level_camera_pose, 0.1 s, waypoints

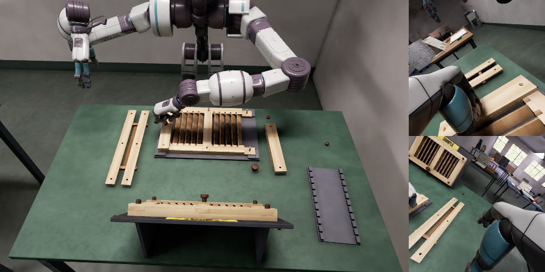R -498 776 1013, 0 100 0, -4 0 -100, 119, tips 21 -14 152, 30 130 154, 6 130 155. L -183 991 917, -3 100 2, 100 3 -4, 0, tips 30 -54 100, 26 -60 154, 8 -54 93. Base. Camera 1055, 0 76 65, 100 0 0
R375694503500600500496500400119t500500500i500500500m500500500 L454748479497600502600503496000t500500500i500500500m500500500 B500500500

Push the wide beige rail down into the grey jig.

R376694503500600500496500400119 L454749479t501500500i500499501
